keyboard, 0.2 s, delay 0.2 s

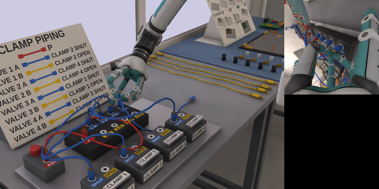R -75 471 909, -39 61 -69, 92 31 -24, 3, tips 0 -9 134, 105 -34 136, 4 9 133, -7 6 133, -104 -34 136. Base. Camera 558, 0 45 89, 100 1 0

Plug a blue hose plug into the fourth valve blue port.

> z16 thumb 0 -3 1 index 3 -1 -3 middle 1 2 0 ring -2 2 0 little -1 0 -1
